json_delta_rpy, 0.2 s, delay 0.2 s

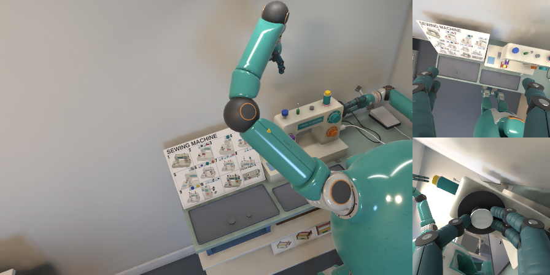R 551 -236 211, 2 100 -1, 49 -1 -87, 29, tips 0 -24 144, 12 22 146, -12 22 146. L 425 230 599, 27 6 -96, 14 -99 -2, 126, tips 0 75 145, 12 -74 147, -12 -74 147. Base. Camera -388 597 1136, 75 -12 -65, -30 -94 -17

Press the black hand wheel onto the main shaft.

{"right": {"position": {"x": -2.4, "y": -7.0, "z": 0.1}, "grip": 0.29, "thumb": {"thumb_x": 0.0, "thumb_y": -1.7, "thumb_z": -0.1}, "index": {"index_x": 0.0, "index_y": 3.9, "index_z": 0.0}, "middle": {"middle_x": 0.0, "middle_y": 4.6, "middle_z": 0.1}}}
